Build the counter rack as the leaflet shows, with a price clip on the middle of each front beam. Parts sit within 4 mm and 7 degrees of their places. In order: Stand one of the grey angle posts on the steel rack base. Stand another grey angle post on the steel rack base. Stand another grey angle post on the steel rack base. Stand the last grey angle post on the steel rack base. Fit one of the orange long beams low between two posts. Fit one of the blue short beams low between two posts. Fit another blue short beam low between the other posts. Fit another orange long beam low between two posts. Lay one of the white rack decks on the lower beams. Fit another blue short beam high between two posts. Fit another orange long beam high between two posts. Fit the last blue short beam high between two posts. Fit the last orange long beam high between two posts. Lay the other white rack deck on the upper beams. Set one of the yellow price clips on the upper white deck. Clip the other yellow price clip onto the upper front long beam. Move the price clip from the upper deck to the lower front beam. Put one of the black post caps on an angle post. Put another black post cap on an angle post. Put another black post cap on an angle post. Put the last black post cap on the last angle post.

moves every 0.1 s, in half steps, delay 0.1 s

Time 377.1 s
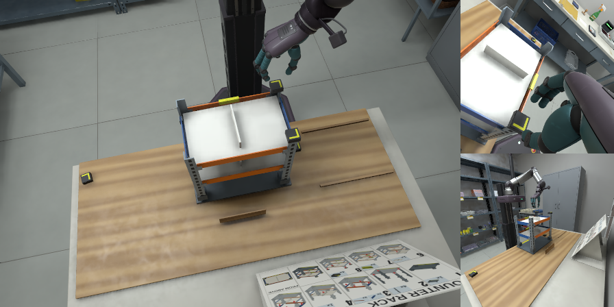C561 R520664396499600500402499482042t515518624i524575625m506576625r490540566l478539559e576566473

hold
B501499500
B507494500
B519486500
R495500496 B532476500
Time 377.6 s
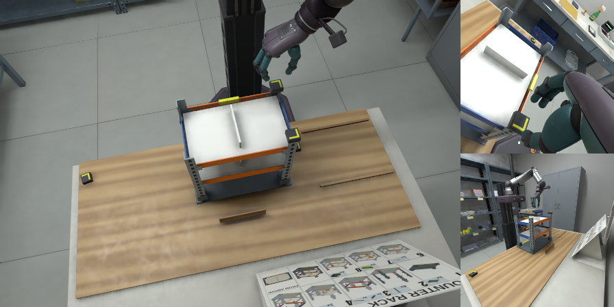C561 R519664395499600500402499482042t515518624i524575625m506576625r490540566l478539559e575566472

B540470500
B543467500
B539470500
B531477501
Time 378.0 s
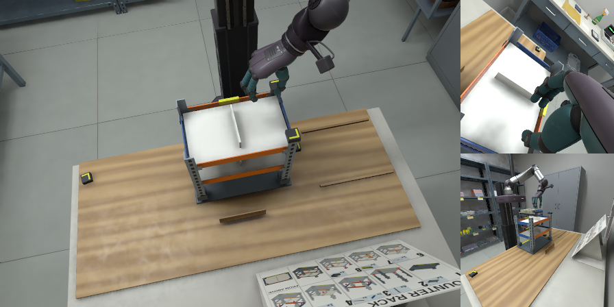C561 R510664377499600500402499482042t515518624i524575625m506576625r490540566l478539559e567566454

B518487500
hold
hold
hold
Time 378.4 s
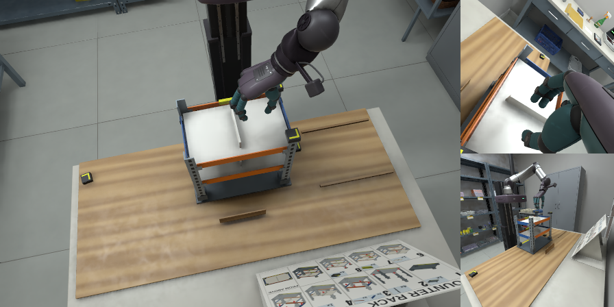C561 R506664367499600500402499482042t515518624i524575625m506576625r490540566l478539559e562565445

hold
hold
hold
hold
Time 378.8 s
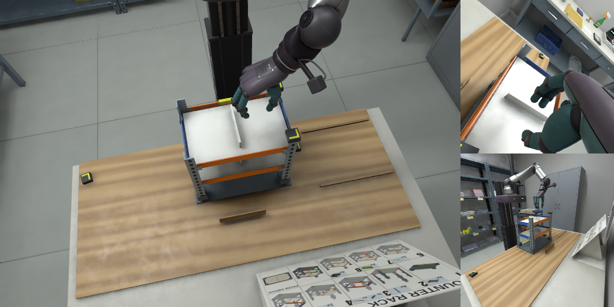C561 R506664367499600500402499482042t515518624i524575625m506576625r490540566l478539559e562566444

hold
hold
hold
R531500521
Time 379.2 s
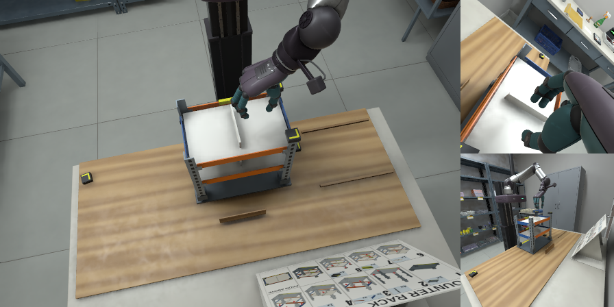C561 R506664367499600500402499482042t515518624i524575625m506576625r490540566l478539559e562566445

R564498541
R599498558
R611498567498498499500
R616500568
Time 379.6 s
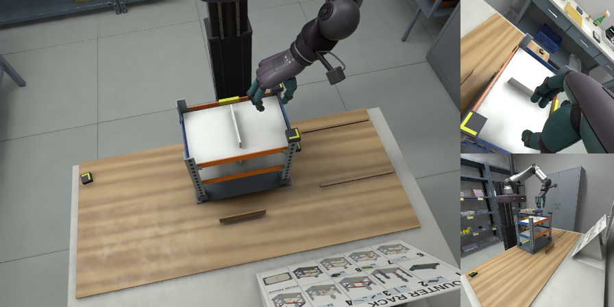C561 R518664374499600500402499481042t515518624i524575625m506576625r490540566l478539559e565566453

R612506567501498498500
R593536556
R570574542
R544610527
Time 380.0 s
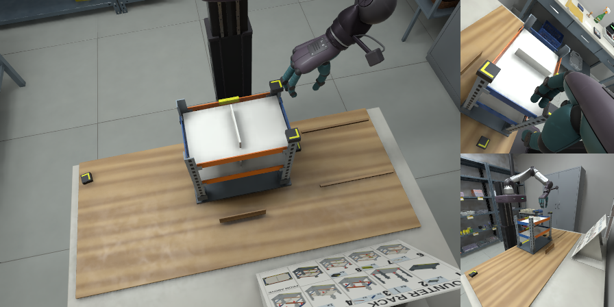C561 R537667385499600499402499480042t515518624i524575625m506576625r490540566l478539559e568567467

R526626517
R513634511
R508636509
R506636508
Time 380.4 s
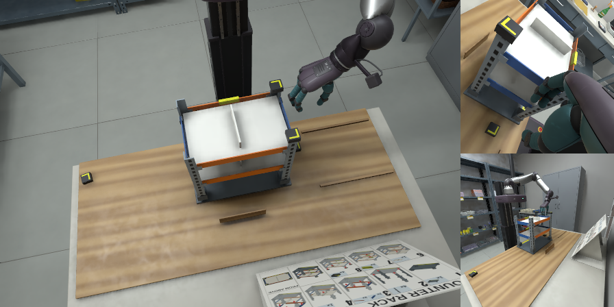C561 R543689387499600500402499480042t515518624i524575625m506576625r490540566l478539559e573580465

R506634508e518602479
R504626508
R502618507
R499608504
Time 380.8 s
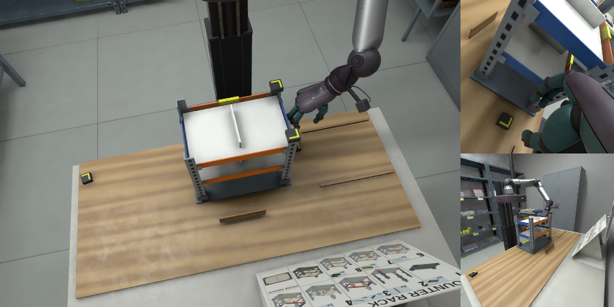C561 R544713388499600500402499480042t515518624i524575625m506576625r490540566l478539559e577598461

R493602502
R479586495
R466566489
R467540491
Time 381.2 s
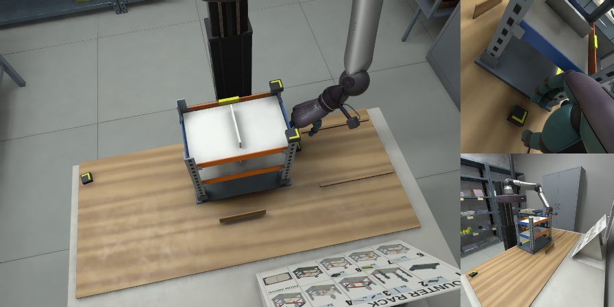C561 R542730388499600500402499480042t515518624i524575625m506576625r490540566l478539559e576612457

hold
hold
hold
R500518500498498499500
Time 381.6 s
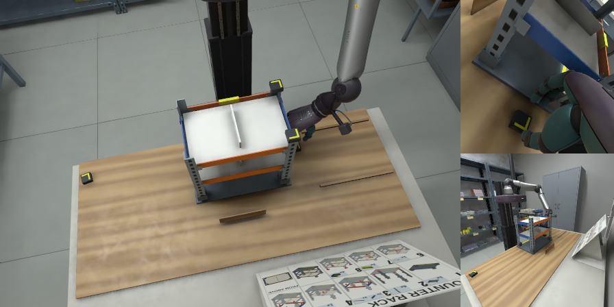C561 R539734387500600500402500480042t515518624i524575625m506576625r490540566l478539559e575616453

R500538500
R500552500
R499550502
R497532501
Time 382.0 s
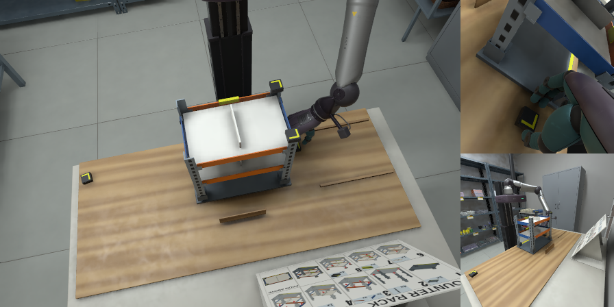C561 R540740387500600499402500479042t515518624i524575625m506576625r490540566l478539559e575621453

R497516503
hold
hold
hold
Rt500505500i500496500m500495500
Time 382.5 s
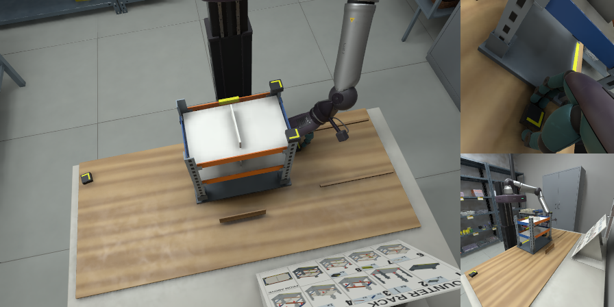C561 R540743387500600499402500480042t515518624i524575625m506576625r490540566l478539559e574625453

hold
Rt500505500i500496500m500495500
Rt500505500i500496500m500495500
Rt500505500i500496500m500495500
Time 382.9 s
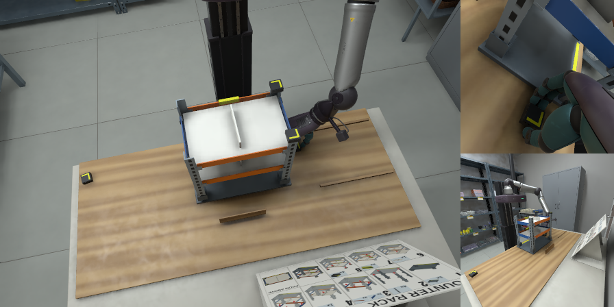C561 R540743387500600499402500479033t515523625i524571625m506570625r490540566l478539559e574625453

Rt500505500i500496500m500495500
Rt500501500i500496500m500499500
Rt500502499i499500500
Rt501508498i499498499m500497498
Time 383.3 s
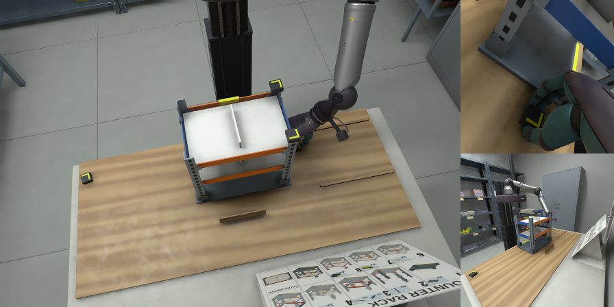C561 R540743387500600499402500479029t515524625i524567625m506567626r490540566l478539559e574624452

Rt501514497i499496499m500494498r500500497l501500498
R497494501t501516496i500493498m500492497
R498476499r500500497l501500497
R498458499r500500497
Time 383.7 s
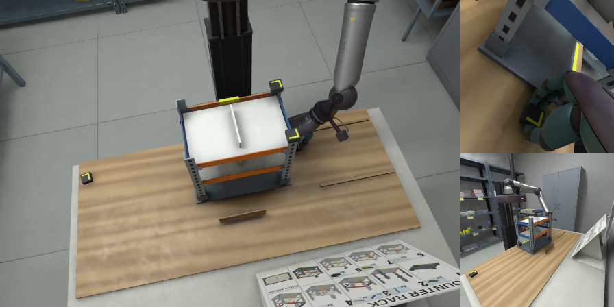C561 R540743387500600499402500480026t515526624i524568625m506567625r490540563l479539557e574624453

R500446500l500500498
R497448503r500500497l500500498
R499462502
Rr500501497l500501498
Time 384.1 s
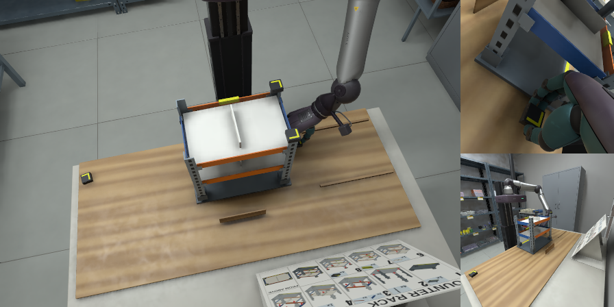C561 R540735387500600499402500479026t515526624i524567625m507567625r490540560l479540555e575618453

R497494501
Rr500501498l500501498
hold
R501494503
R518468508r499501499l500501499
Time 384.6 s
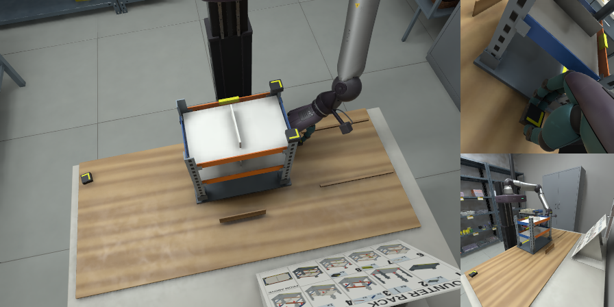C561 R540733387500600499402500480026t515526624i524567625m507567625r490541557l478541552e576616454

R533434515e509452535
R533398515
R521376511r500502499
R509366505
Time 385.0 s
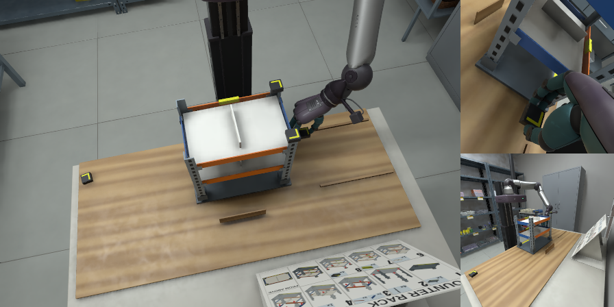C561 R545721389500600499402500479026t515526624i524567625m507567625r490542557l478542551e577609458

R501362503
R499362502
R497360501e482404536
R496360501e477410537
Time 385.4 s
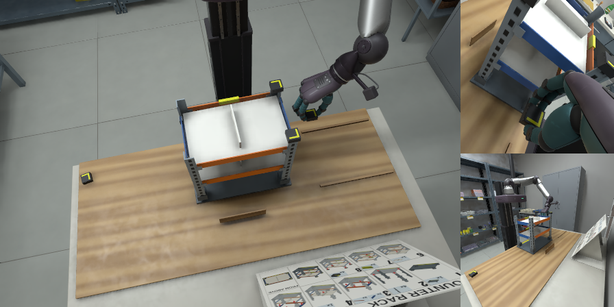C561 R546697389500600499402500479026t515526624i524567625m507567625r490543556l478542551e576590464

R491362501500496500500e472412539
R473370499500488500500
R452384499500476500500
R429418497500466500500
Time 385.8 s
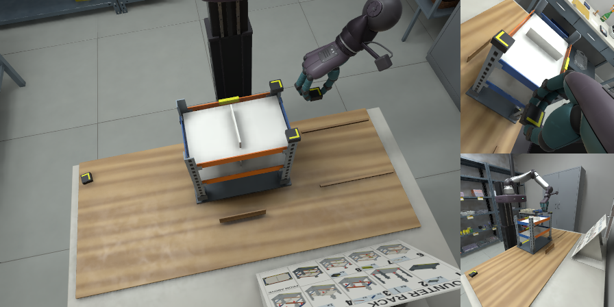C561 R543674389501600499403500475026t515526624i524567625m507567625r490543556l478542551e571573471

R415454497500458500500
R406482496499454502500
R405492494499452502500
R403498495499452502500
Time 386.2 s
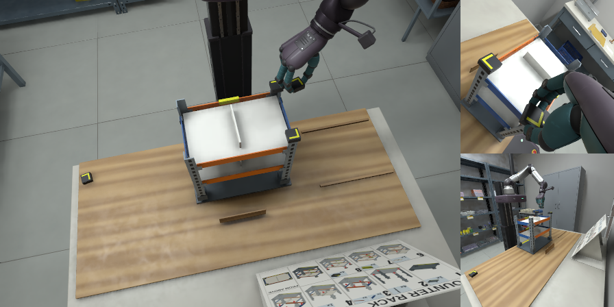C561 R527666388501600500414500449026t515526624i524567625m507567625r490543556l478542551e563558472

R403498495500452500500
R403500495500452500500
R405500495500452500500
R405500495498452499500
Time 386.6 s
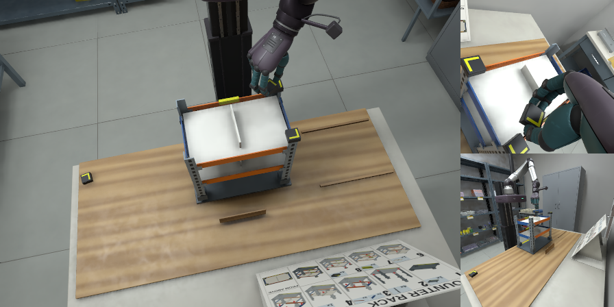C561 R510666387500600501433501426026t515526624i524567625m507567625r490543556l478542551e553548461

R405498495498452499500
R405498495498452499500
R405498495500452500500
R406498496500452500500e378468404
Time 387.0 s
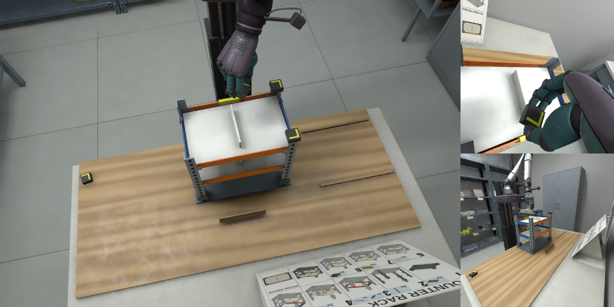C561 R496666386500600500454500411026t515526624i524567625m507567625r490543556l478542551e540540447

R406498496498452499500e375478414
R406498496498452499500e378488423
R404500497498452499500e379496432
R402498497501452498500e388504439
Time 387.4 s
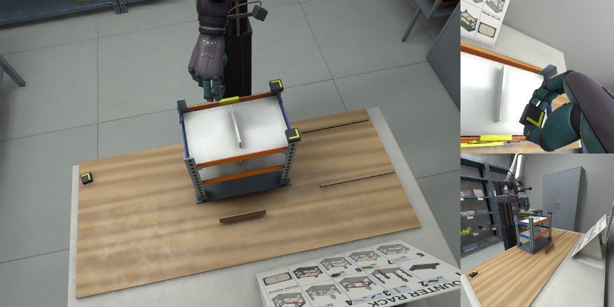C561 R480666384500600500482500402026t515526624i524567625m507567625r490543556l478542551e519536431

R404500497501452498500e396512444
R408500499501454498500e410520447
R416506499500458500500
R439524501500470500500
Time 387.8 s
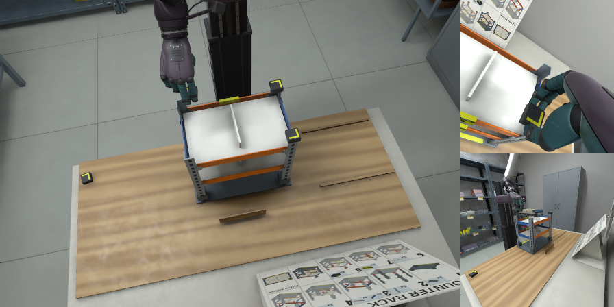C561 R464666383500600500510500401026t515526624i524567625m507567625r490543556l478542551e501537421

R463540502500482500500
R484538503
hold
hold
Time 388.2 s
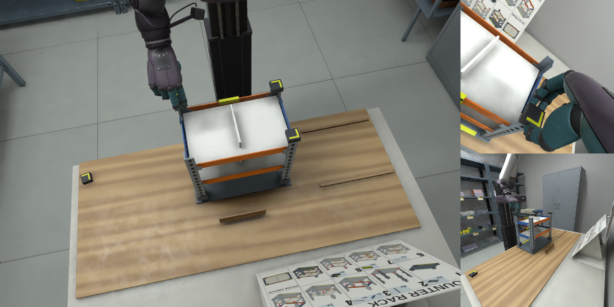C561 R457671383500600500521500402026t515526624i524567625m507567625r490543556l478542551e493544412

hold
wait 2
R501500503
hold
R501500503
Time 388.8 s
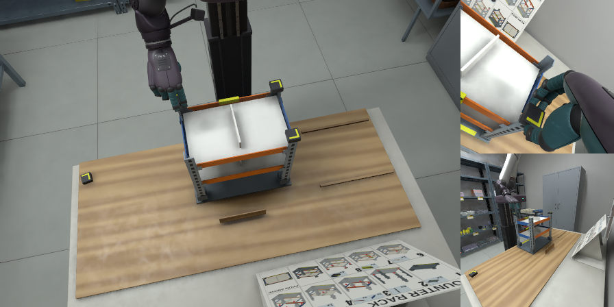C561 R457672383500600500521500402026t515526624i524567625m507567625r490543556l478542551e492545411

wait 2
R499502502500498500500
R500504500498498499500
R497510501
R497514501
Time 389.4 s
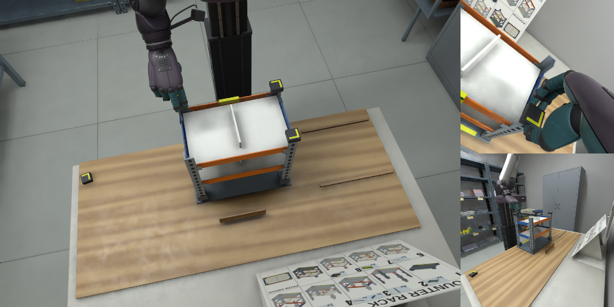C561 R457673383500600499522499402026t515526624i524567625m507567625r490543556l478542551e492546410

Rt502514497
R499506502
hold
hold
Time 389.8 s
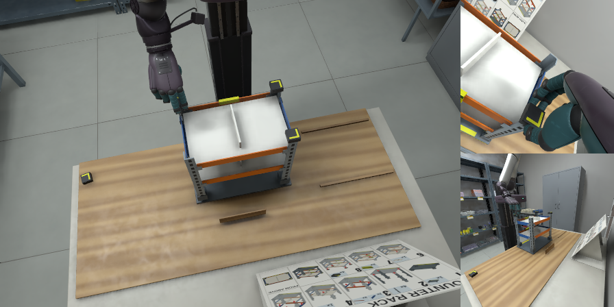C561 R457674383500600499522499402026t515526624i524567625m506567625r490543556l478542551e491547409

hold
R499508502
R499516502
hold
hold
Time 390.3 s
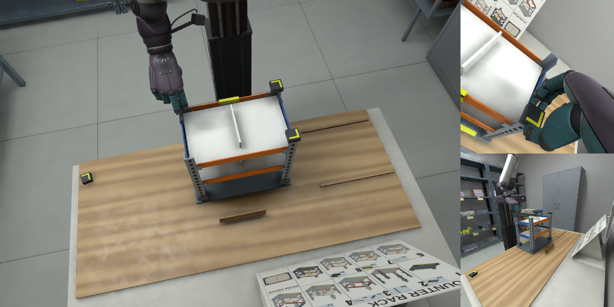C561 R457676383500600499522499402026t516526624i524567625m506567625r490543556l478542551e491549407

R501502504
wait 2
Rt501511497i499495499m499494498
Rt500504500i500498500m500498500
Rt500499500i500501500m500501500
Rt500497500i500503500m500503500
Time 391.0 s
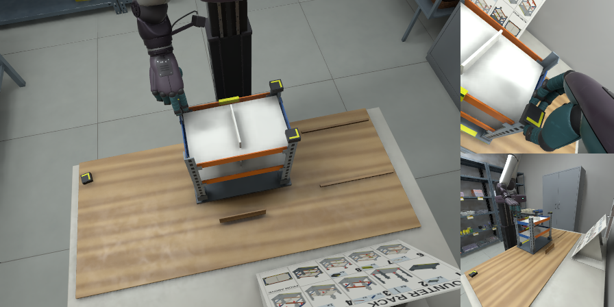C561 R457676383500600499522499402027t515525625i524568625m506567625r490543556l478542551e491549407

Rt500495500i500505500m500505500
R499500502t500493500i500508500m500508500r500498503l501498502
Rt500495500i500505500m500506500r500497504l500499503
Rm500503500r500499505l501498506
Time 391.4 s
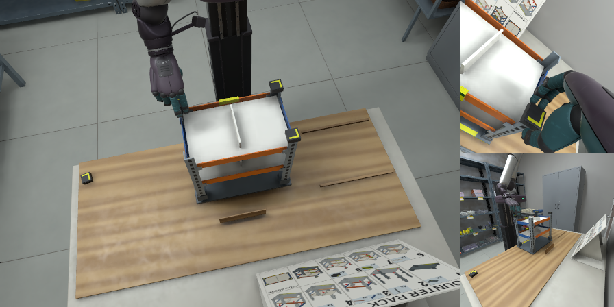C561 R457676383500600499522499402042t515519625i524575625m506575625r490541558l478540553e491549407

Rr500499503
Rr500500502l500500503
R499494502r500500502l500500502
R497466501r500500502l500500502
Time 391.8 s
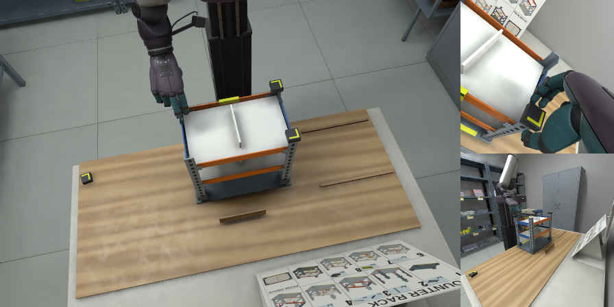C561 R457676383500600499522499402043t515518625i524575625m506575625r490541562l478540558e491549407

R489438501500504500500r500500502
R464438494500516500500r500500502
R433458486500530500500r500500502
R410482478500540500500r500500502
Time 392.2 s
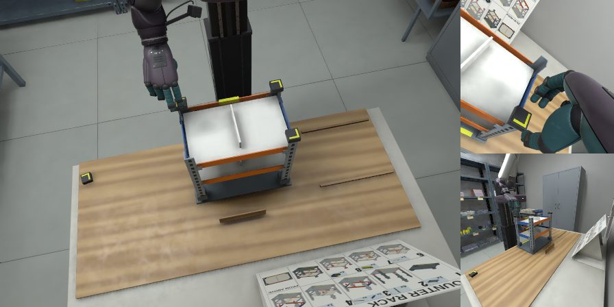C561 R454668382500600499517499401043t515518625i524575625m506575625r490541564l478539559e492543413

R401492473500544500500e479516482
R398498476500546500500e478520478
R400498477500546500500e478522478
R400498477500546500500e475522479
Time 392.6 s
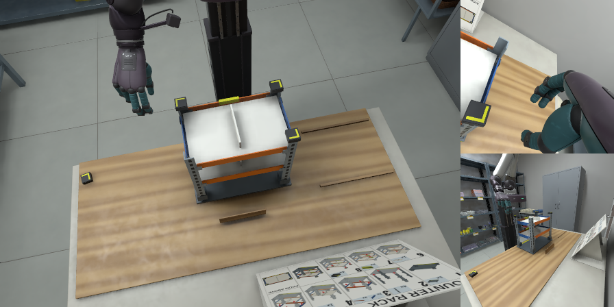C561 R437667378500600499490499400043t515518625i524575625m506575625r490540566l478539559e488544412

R400498477500544500500e475524479
R398498476499546502500
R400500477499546502500
R401502475499546502500
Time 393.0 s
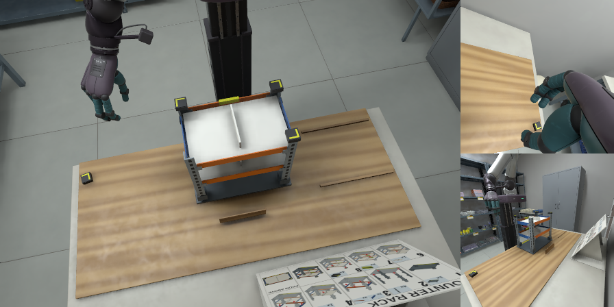C561 R417666373500600499460500408043t515518625i524575625m506575625r490540566l478539559e482549407

R403508476500544500500
R405532476500542500500
R411562481499540502500
R424592483499536502500e459594446
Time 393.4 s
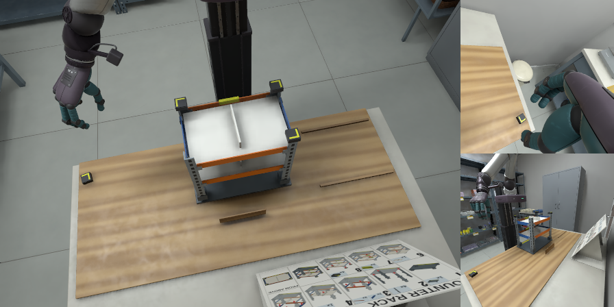C561 R402670369501600499440500420043t515518625i524575625m506575625r490540566l478539559e477554404

R434606484499530502500e462606445
R443614487500526500500e461612451
R446616490499526502500
R448618491499526502500
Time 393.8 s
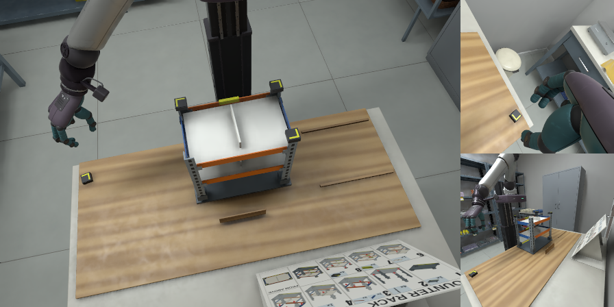C561 R389691365501600500425500434043t515518625i524575625m506575625r490540566l478539559e467575394

R449618489499524502500
R449618487500524500500
R449618489500524500500e448606499
R449618489499524502500e438610509
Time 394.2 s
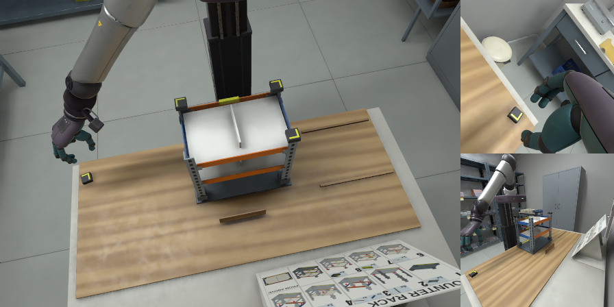C561 R381709363501600500417500444043t515518625i524575625m506575625r490540566l478539559e460589392

R451616490499524502500e429604523
R455606489499522502500
R461586491499518502500
R474552496
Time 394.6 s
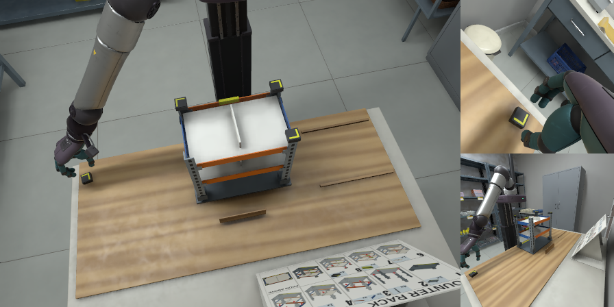C561 R372729361500600500410500457043t515518625i524575625m506575625r490540566l478539559e447606396

hold
hold
R502500501
hold
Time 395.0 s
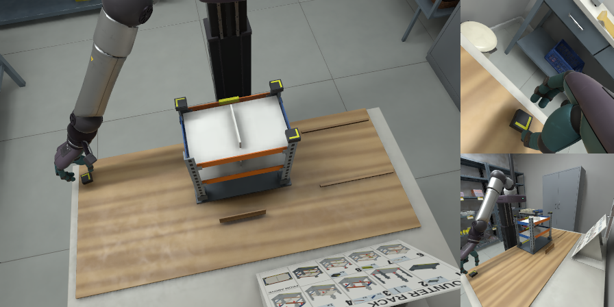C561 R369733360500600500409500459043t515518625i524575625m506575625r490540566l478539559e441612400

hold
R501518504500502500500
R501538504
R501552504
